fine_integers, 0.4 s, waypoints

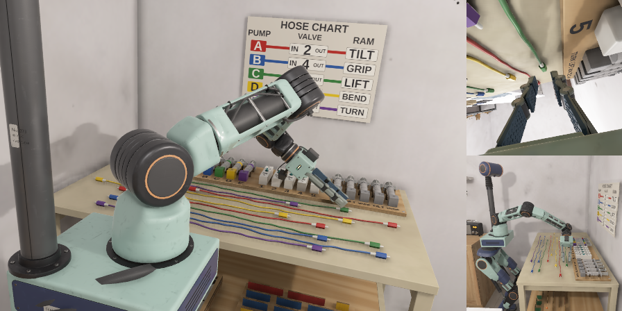R 601 -320 843, -4 -82 -57, 100 -5 -1, 29. Camera -521 -281 1295, 92 24 -31, 28 -96 7
60092,-32041,84268,16832,16175,-8898,2872

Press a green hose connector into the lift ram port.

60292,-32398,82000,16588,16369,-8770,2433
